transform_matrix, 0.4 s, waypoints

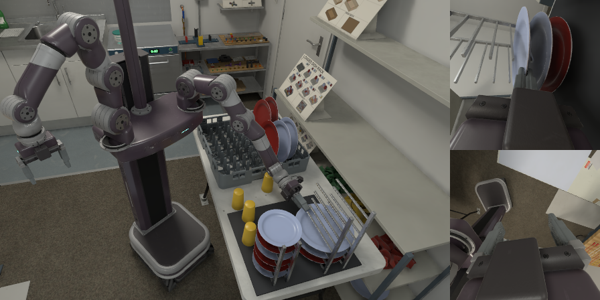R 127 -446 439, 0 -1 -100, 0 -100 1, 94. L 686 263 123, 94 -24 -22, -22 5 -97, 5. Base. Camera 955 -538 1083, -52 56 -65, 72 70 3
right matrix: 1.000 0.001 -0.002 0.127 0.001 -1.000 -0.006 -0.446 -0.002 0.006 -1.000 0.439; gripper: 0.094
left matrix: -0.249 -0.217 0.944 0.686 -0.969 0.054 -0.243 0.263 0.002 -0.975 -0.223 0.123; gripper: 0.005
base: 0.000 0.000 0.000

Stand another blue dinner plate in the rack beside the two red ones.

right matrix: 1.000 0.000 0.000 0.127 0.000 -1.000 -0.001 -0.446 0.000 0.001 -1.000 0.439
left matrix: -0.247 -0.218 0.944 0.683 -0.969 0.046 -0.243 0.283 0.010 -0.975 -0.223 0.130; gripper: 0.000
